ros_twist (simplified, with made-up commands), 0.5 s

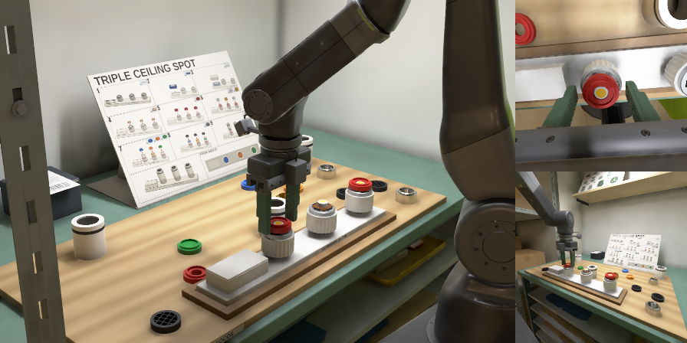R 405 88 106, 0 0 -100, 9 -100 0, 59. Base. Camera -293 792 574, 68 -64 -36, -68 -73 1

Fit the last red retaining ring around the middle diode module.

twist: {linear: {x: 0.010, y: 0.022, z: 0.044}, angular: {x: 0.00, y: 0.00, z: 0.00}}
gripper: {position: 0.059}
cmd_vel: {linear: {x: 0.000, y: 0.000}, angular: {z: 0.000}}
